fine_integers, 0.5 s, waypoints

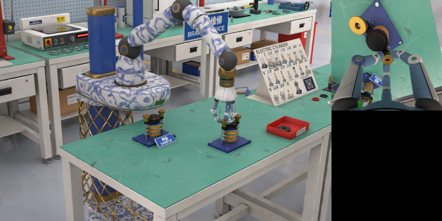R 602 58 123, 0 0 -100, 42 -91 0, 20, tips 0 -16 145, 17 8 146, -18 9 146. Base. Camera 1769 -1375 848, -68 64 -35, 68 73 1
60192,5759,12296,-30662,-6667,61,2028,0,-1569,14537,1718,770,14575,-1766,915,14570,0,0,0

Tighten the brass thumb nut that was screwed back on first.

60025,5559,12362,-31410,-993,136,562,0,467,13363,-1466,69,12678,753,-853,12767,-3,3,1
